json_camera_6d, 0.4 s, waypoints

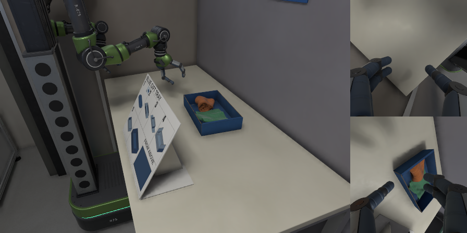R 11 -204 1202, 62 70 35, 78 -49 -40, 58, tips 0 -38 145, 12 37 147, -12 37 146. L -385 -308 1424, 38 69 61, -58 69 -43, 66, tips 0 42 146, 12 -41 146, -12 -41 147. Base. Camera 625, -4 -85 -53
{"right": {"position": [0.011, -0.204, 1.202], "rotation": [0.114, -0.519, 0.847, 0.777, -0.485, -0.401], "gripper": 0.058, "thumb": [0.000, -0.038, 0.145], "index": [0.012, 0.037, 0.147], "middle": [-0.012, 0.037, 0.146]}, "left": {"position": [-0.385, -0.308, 1.424], "rotation": [0.725, 0.189, -0.662, -0.575, 0.695, -0.432], "gripper": 0.066, "thumb": [0.000, 0.042, 0.146], "index": [0.012, -0.041, 0.146], "middle": [-0.012, -0.041, 0.147]}, "base": [0.000, 0.000, 0.000]}

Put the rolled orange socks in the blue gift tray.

{"right": {"position": [-0.077, -0.235, 1.221], "rotation": [0.283, -0.510, 0.812, 0.701, -0.469, -0.538], "gripper": 0.058, "thumb": [0.000, -0.038, 0.145], "index": [0.012, 0.037, 0.147], "middle": [-0.012, 0.037, 0.146]}, "left": {"position": [-0.385, -0.308, 1.424], "rotation": [0.725, 0.189, -0.662, -0.575, 0.695, -0.432], "gripper": 0.067, "thumb": [0.000, 0.042, 0.146], "index": [0.012, -0.041, 0.146], "middle": [-0.012, -0.041, 0.146]}, "base": [0.000, 0.000, 0.000]}
